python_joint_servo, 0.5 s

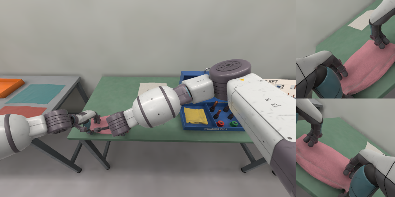R joints 107 13 -114 114 -144 80 -70, 570 151 32, 0 0 -100, 100 8 0, 56, tips 21 20 153, 30 96 155, 6 96 154. L joints 79 78 -85 124 33 -47 59, 580 338 31, 1 1 -100, -99 16 -1, 55, tips 22 -20 153, 30 -96 155, 6 -96 154. Torso joints 478. Base. Head 0 44. Camera 199 0 645, 72 0 -69, 0 -100 0
right.servo_j([1.866, 0.224, -1.990, 1.982, -2.507, 1.391, -1.216])
right.gripper.move(0.056)
right.move_thumb(0.021, 0.020, 0.153)
right.move_index(0.030, 0.096, 0.155)
right.move_middle(0.006, 0.096, 0.154)
left.servo_j([1.380, 1.354, -1.484, 2.168, 0.581, -0.812, 1.037])
left.gripper.move(0.055)
left.move_thumb(0.022, -0.020, 0.153)
left.move_index(0.030, -0.096, 0.155)
left.move_middle(0.006, -0.096, 0.154)
torso.move(0.478)
base.move(0.000, 0.000, 0.000)
head.move(0.000, 0.767)

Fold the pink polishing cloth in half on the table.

right.servo_j([1.864, 0.223, -1.990, 1.992, -2.510, 1.400, -1.208])
right.move_thumb(0.022, 0.020, 0.153)
left.servo_j([1.374, 1.362, -1.484, 2.179, 0.572, -0.812, 1.044])
left.gripper.move(0.056)
left.move_index(0.030, -0.097, 0.155)
left.move_middle(0.006, -0.095, 0.155)
